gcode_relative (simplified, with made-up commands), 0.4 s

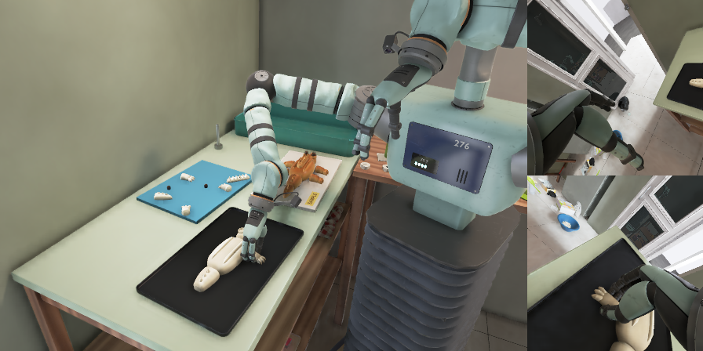R 477 -244 876, 0 0 -100, 94 34 0, 16, tips 13 24 105, 18 52 105, 4 52 105. L 466 26 1266, 0 0 -100, -100 0 0, 81, tips 13 10 103, 18 -89 104, 3 -90 105. Base. Camera 936 278 1474, -60 -65 -47, -74 67 2

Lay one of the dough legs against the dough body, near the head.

T1 G91 G1 X0.0 Y0.0 Z0.0 A0.0 B0.0 C0.0 S18.9
T1 M100 (thumb) -0.1 -8.3 1.3
T1 M100 (index) 0.3 5.7 0.8
T1 M100 (middle) -0.1 4.5 0.8
